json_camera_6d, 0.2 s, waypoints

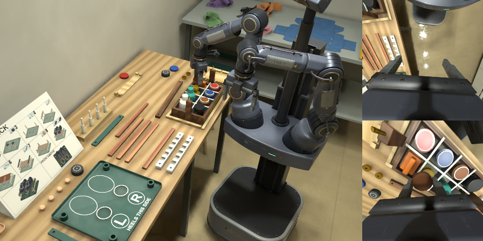R 88 -215 1959, -5 77 63, 30 62 -73, 51. L 223 -70 1462, -5 78 63, 81 40 -43, 110. Base. Camera 1175, 5 -78 -63
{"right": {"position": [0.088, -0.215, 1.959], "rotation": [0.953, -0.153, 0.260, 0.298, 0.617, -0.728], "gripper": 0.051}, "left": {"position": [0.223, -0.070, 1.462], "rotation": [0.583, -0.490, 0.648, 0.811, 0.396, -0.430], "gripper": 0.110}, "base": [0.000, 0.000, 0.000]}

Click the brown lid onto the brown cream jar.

{"right": {"position": [0.108, -0.179, 1.909], "rotation": [0.967, -0.121, 0.223, 0.249, 0.622, -0.742], "gripper": 0.041}, "left": {"position": [0.223, -0.070, 1.462], "rotation": [0.583, -0.489, 0.649, 0.811, 0.398, -0.429], "gripper": 0.110}, "base": [0.000, 0.000, 0.000]}
